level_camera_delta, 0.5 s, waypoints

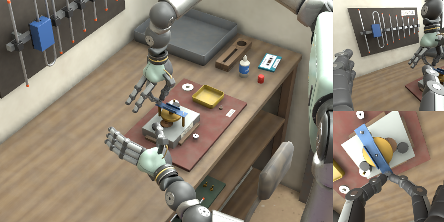R -38 1127 1371, -1 100 -1, -85 -1 -53, 3, tips 0 -12 145, 23 99 132, 0 9 146, -23 99 132. L -97 1025 1099, -51 -14 85, 81 24 53, 126, tips 0 76 145, 23 -74 147, 0 -74 147, -23 -74 147. Base. Camera 1249, -1 65 76, 100 1 0

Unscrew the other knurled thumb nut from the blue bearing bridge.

R502503500501363501497t500508497i500492507m500488495r500494504 L500500500500500500500 B500500500
